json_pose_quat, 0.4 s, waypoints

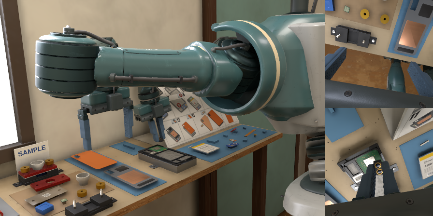R 454 49 63, -10 -16 -98, -20 -96 18, 13. L 335 322 154, 0 0 -100, 0 -100 0, 110. Base. Camera -340 779 415, 71 -67 -23, -69 -72 -4
{"right": {"position": [0.454, 0.049, 0.063], "rotation": [0.084, 0.990, -0.103, -0.043], "gripper": 0.013}, "left": {"position": [0.335, 0.322, 0.154], "rotation": [0.000, -1.000, -0.001, -0.002], "gripper": 0.110}, "base": [0.000, 0.000, 0.000]}

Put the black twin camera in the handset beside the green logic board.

{"right": {"position": [0.460, 0.098, 0.049], "rotation": [0.087, 0.995, -0.010, -0.051], "gripper": 0.012}}
